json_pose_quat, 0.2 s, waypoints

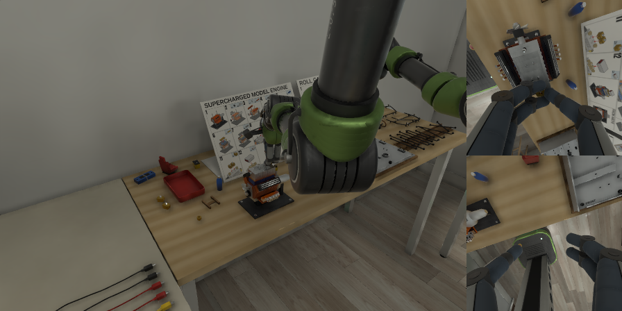R 444 -268 1011, 0 0 -100, -24 -97 0, 65, tips 0 -42 145, 12 40 146, -12 40 146. L 542 -29 939, 18 -9 -98, 90 -37 20, 0, tips 0 8 144, 12 -6 146, -12 2 142. Base. Camera -102 480 1421, 75 -44 -50, -52 -85 -3
{"right": {"position": [0.444, -0.268, 1.011], "rotation": [0.001, 0.993, -0.121, -0.001], "gripper": 0.065, "thumb": [0.000, -0.042, 0.145], "index": [0.012, 0.040, 0.146], "middle": [-0.012, 0.040, 0.146]}, "left": {"position": [0.542, -0.029, 0.939], "rotation": [0.090, 0.828, 0.552, 0.050], "gripper": 0.000, "thumb": [0.000, 0.008, 0.144], "index": [0.012, -0.006, 0.146], "middle": [-0.012, 0.002, 0.142]}, "base": [0.000, 0.000, 0.000]}

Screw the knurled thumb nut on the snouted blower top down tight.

{"right": {"position": [0.444, -0.267, 1.011], "rotation": [0.002, 0.993, -0.121, 0.000], "index": [0.012, 0.041, 0.146]}, "left": {"position": [0.540, -0.028, 0.940], "rotation": [0.091, 0.828, 0.551, 0.049], "thumb": [0.000, 0.006, 0.143], "index": [0.012, -0.005, 0.145], "middle": [-0.012, -0.006, 0.145]}}
